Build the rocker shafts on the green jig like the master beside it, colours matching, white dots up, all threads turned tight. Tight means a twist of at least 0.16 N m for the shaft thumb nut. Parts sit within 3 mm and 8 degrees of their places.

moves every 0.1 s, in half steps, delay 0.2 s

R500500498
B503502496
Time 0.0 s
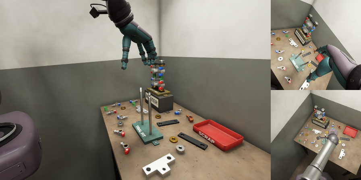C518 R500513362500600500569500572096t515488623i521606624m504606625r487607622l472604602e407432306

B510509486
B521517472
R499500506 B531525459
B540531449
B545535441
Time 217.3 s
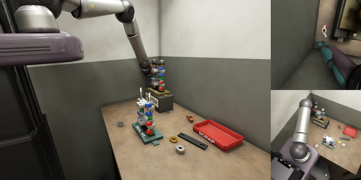C518 R537570501528542586514587453028t555604575i526644597m504650606r483642602l460621588e489455423

R483498493500496502500m500504493l500499501
R470498488498494502500m500504493l500502497
R460498487498490502500m499504492
R452500483497488504500
R448500483495486503500m497501496
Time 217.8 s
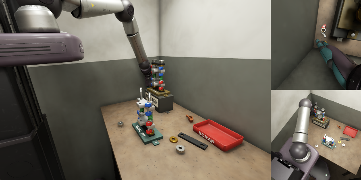C518 R535570500527542587514587453029t555604575i526644597m506652604r483642601l461619590e489454424

R448500483495486505500m497502494
R448500485495486505500m498502496
R450500485495486505500m498502497
R450500483495486507500
R450500483495486507500
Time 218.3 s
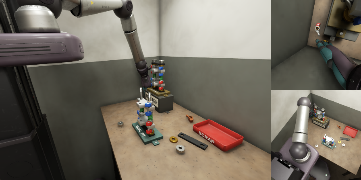C518 R525571498518545587517586452031t555604575i526644597m504654597r483642601l461621588e488449424

R451500481495486507500m499500501
R450500483495486507500m499500501
R448500483495488505500m499500502
R449500481495490505500
R449502481495492503500m499500502
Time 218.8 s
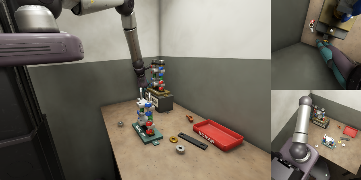C518 R515571495507549587518585450031t555604575i526644597m504655597r483642601l461621588e490446421

R449502479495494503500
R449502479495496503500m498499501
R449500479495498503500m497499502
R449502477495498503500
R450500473495500503500
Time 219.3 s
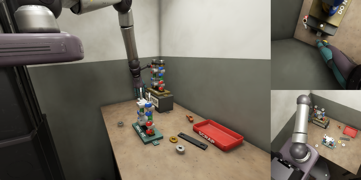C518 R505572491501553585519583448030t555604575i526644597m506654601r483642601l461621588e486443424

R452502471495502505500m496501499
R453502469495504505500m496501499r500499500
R455502470495504507500m496502497r500503496l500499501
R453502469495504507500m496501498l499502497
R452502473492506509500m497500499
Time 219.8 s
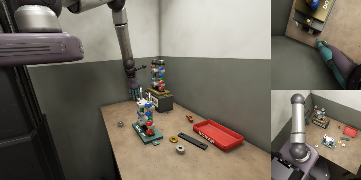C518 R496572486500556583517582445030t555604575i526644597m505653603r483641602l461621588e478439429

R451502477494504509500
R449502479497504508500m498503496
R449500481499502506500
R446500482499502506500m498504494
R448498483m498504494
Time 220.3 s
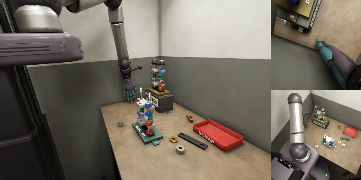C518 R487573481499559581511580441028t555604575i526644597m504650607r483642601l460621588e474436431

R449498481501502506500m498504493e465492516
R453498481m498505493e465494516
R458498484m498505492
R468498486502500502500m498505492
Rm498505491
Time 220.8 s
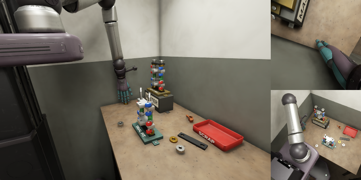C518 R477573478498559580508580441029t555604575i526644597m504651605r483642601l460621588e466434435

Rm499506490
Rm499506489
Rm499505490
Rm500502494l500499501
R498498498m500501498l500502497
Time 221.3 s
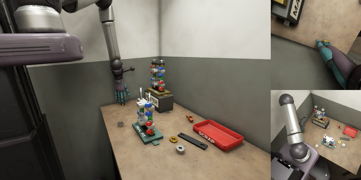C518 R473573476497559581508581441032t555604575i526644597m503657596r483642601l460621588e462434436

Rm500499502
Rm501498505
R498494498m501497506
R498484498m501497506r500499500
R502470500m501497506r499503496
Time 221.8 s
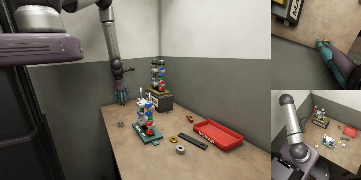C518 R473573476497559581507581441032t555604575i526644597m503658593r483642601l461620588e462434436

R508458501500502500500m500497505
R518448501500506498500
R532442504500510498500
R544438506500514498500r500503496
R551436509500514498500
